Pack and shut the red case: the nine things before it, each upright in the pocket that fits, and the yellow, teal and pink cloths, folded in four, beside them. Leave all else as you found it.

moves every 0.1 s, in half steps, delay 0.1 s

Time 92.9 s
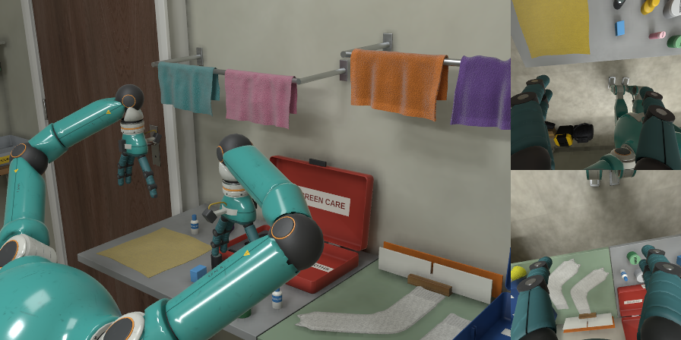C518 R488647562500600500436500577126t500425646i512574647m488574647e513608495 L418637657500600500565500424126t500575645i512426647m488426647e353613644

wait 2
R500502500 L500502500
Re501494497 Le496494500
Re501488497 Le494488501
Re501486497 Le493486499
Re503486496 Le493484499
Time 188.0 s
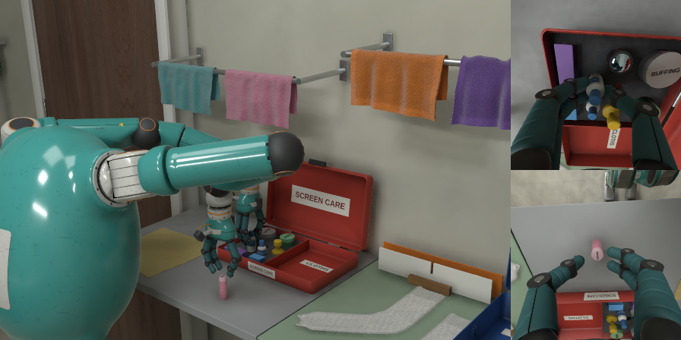C518 R473687632500600500426500567032t500475645i512524647m488524647e511594577 L490693694500600500567500574017t500519645i512484647m488485647e420611693

L500510500
L500508500
L500508500
L500510500
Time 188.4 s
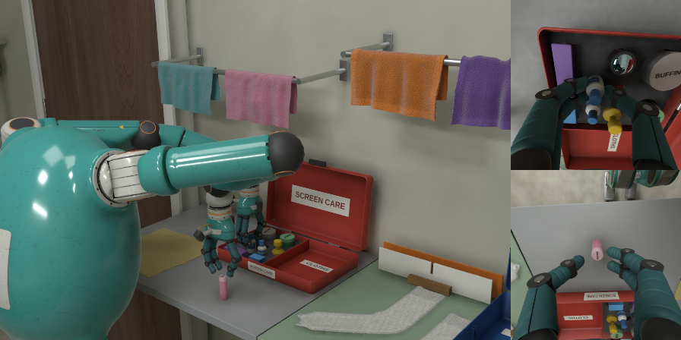C518 R473687632500600500426500567032t500475645i512524647m488524647e511594577 L490695694500600500567500574017t500519645i512484647m488485647e420612692

L500510500
L500510500
L500510500
L500508500
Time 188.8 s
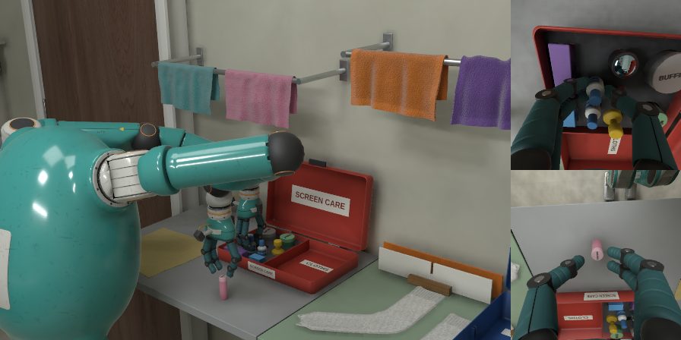C518 R473687632500600500426500567032t500475645i512524647m488524647e511594577 L490697694500600500567500574017t500519645i512484647m488485647e420614692

L500500500
hold
L500500500
hold
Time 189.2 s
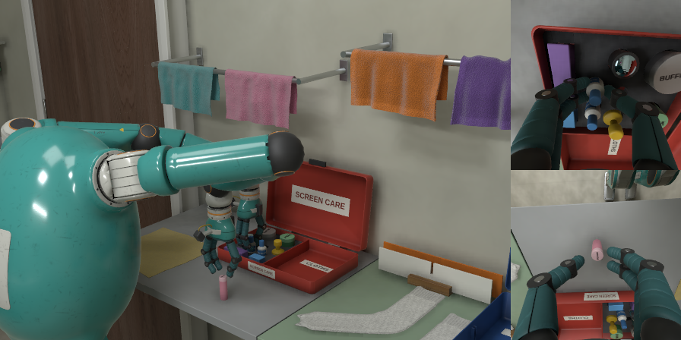C518 R473687631500600500426500567032t500475645i512524647m488524647e511594577 L490698694500600500567500574017t500519645i512484647m488485647e420615691

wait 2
Lt500495499i500505499m500504499
Lt500499500i500501500m500501500
Lt500501500i500499500m500499500
Lt500502500i500498500m500497500
Lt500503500i500497500m500497500
hold
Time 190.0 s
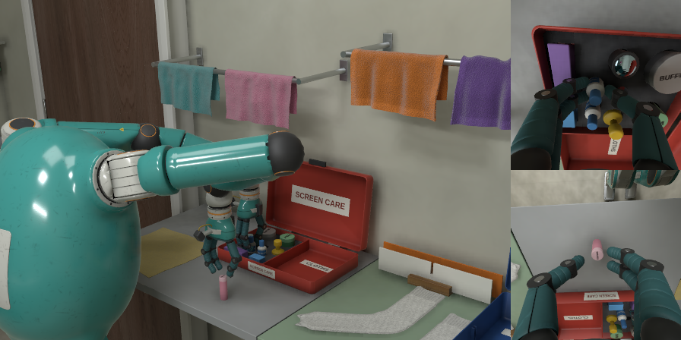C518 R473687632500600500426500567032t500475645i512524647m488524647e511594577 L490698694500600500567500574020t500521646i512482647m488484647e420615691

Lt500501500i500497500m500497500
Lt500499500
Li500499500
Li500499500
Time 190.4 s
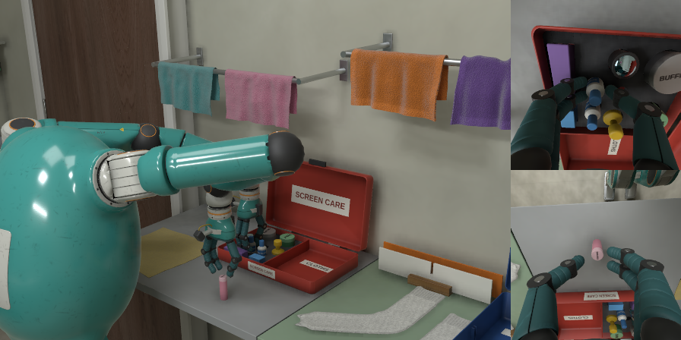C518 R473687632500600500426500567032t500475645i512524647m488524647e511594577 L490698694500600500567500574025t500522646i512479647m488480647e420615691

Li500500499
hold
hold
L500488500
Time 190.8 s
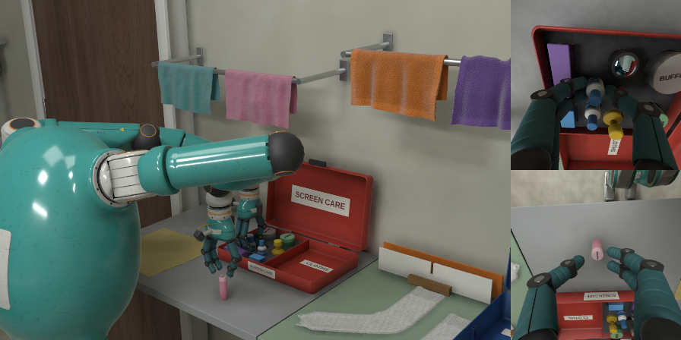C518 R473687632500600500426500567032t500475645i512524647m488524647e511594577 L490698694500600500567500574024t500521646i512480646m488480647e420615691

L500470500t500501500m500499500
L497446504
L492432506500502500500
L484446513500516500500
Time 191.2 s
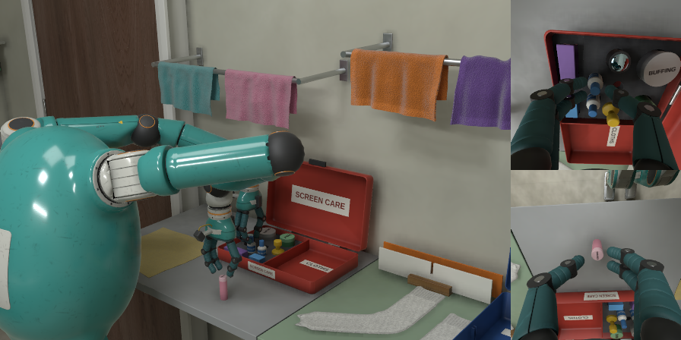C518 R473687632500600500426500567032t500475645i512524647m488524647e511594577 L490691694500600500567500574025t500522646i512480646m488479647e419609694

L473470518498530501500i500499501
L463490525498536501500
L459496530500536500500i500499500
L457500531500538500500
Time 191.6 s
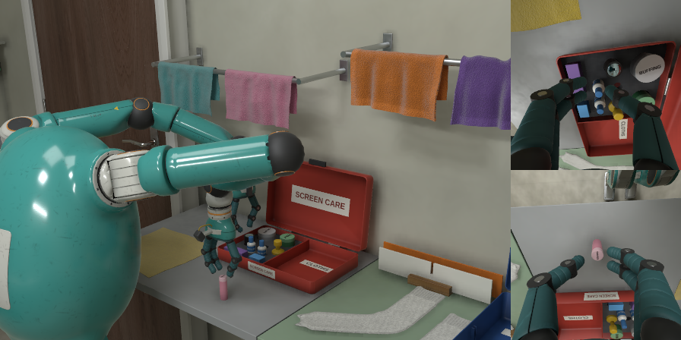C518 R473687632500600500426500567032t500475645i512524647m488524647e511594577 L483684699500600500581500558026t500522646i512479647m488479647e415598703

L457500531500538500500t500501500m500499500
L459500530500538500500
L459500530500536500500
L458500528500536500500
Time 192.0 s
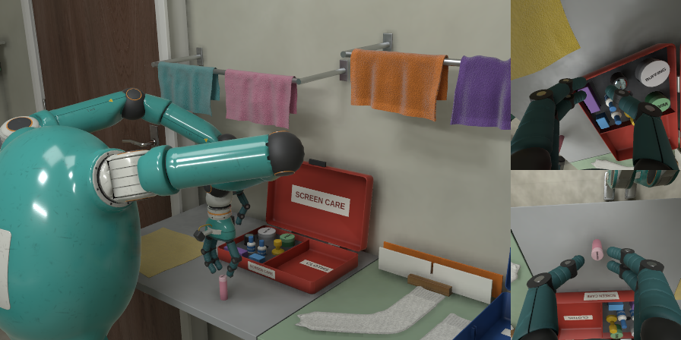C518 R473687632500600500426500567032t500475645i512524647m488524647e511594577 L475684704500600500593500536027t500523646i512478647m488479647e408593713

L456500529501538502500
L457500531501538502500
L457500531500538500500
L459500530500536500500
